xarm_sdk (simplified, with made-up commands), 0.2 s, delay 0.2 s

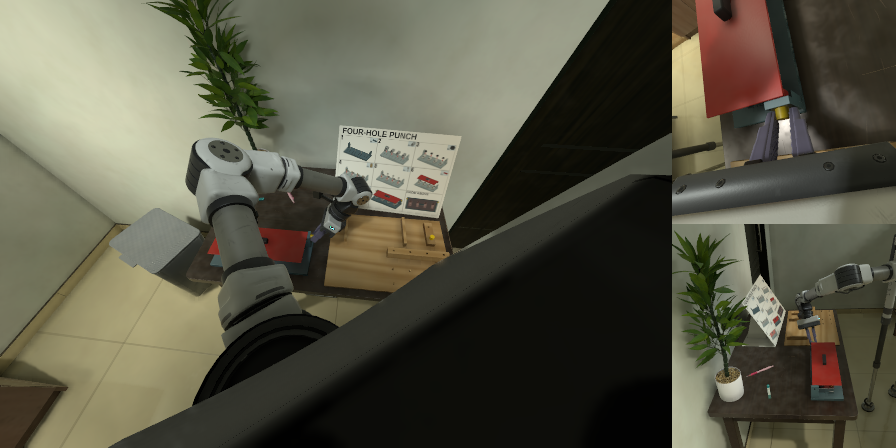R 640 -172 65, 14 60 -79, 80 -54 -26, 15. Camera 235 -35 693, 53 -28 -80, -47 -88 0
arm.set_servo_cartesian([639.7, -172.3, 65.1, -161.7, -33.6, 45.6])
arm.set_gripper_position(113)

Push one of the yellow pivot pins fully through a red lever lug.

arm.set_servo_cartesian([639.6, -172.3, 64.2, -161.7, -33.6, 45.6])
arm.set_gripper_position(229)
